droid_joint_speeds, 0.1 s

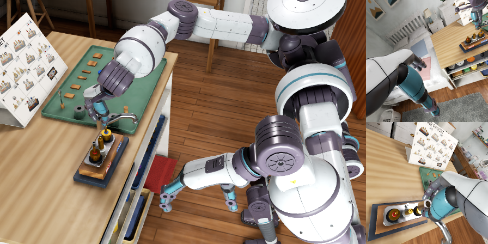R joints 134 -8 -92 66 72 -110 112, 785 233 1030, -8 0 -100, 70 -71 -6, 21, tips 22 38 153, 34 78 154, 9 81 154. L joints 15 78 72 104 87 -108 3, 451 679 1228, 0 0 -100, -100 0 0, 119, tips 21 14 152, 30 -130 154, 6 -130 154. Torso joints 349. Camera 506 1171 1927, 0 -73 -68, -100 -6 6

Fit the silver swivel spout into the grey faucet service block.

[0.16, -0.50, -0.31, -0.88, 0.53, -0.21, 0.55, 0.95, 0.000, 0.000, 0.000, 0.000, 0.000, 0.000, 0.000, 0.000, 0.000, 0.03, 0.03, 0.03, -0.03, 0.02, -0.03, 0.00, 0.00, 0.000, 0.000, 0.000, 0.000, 0.000, 0.000, 0.000, 0.000, 0.000, -0.026]
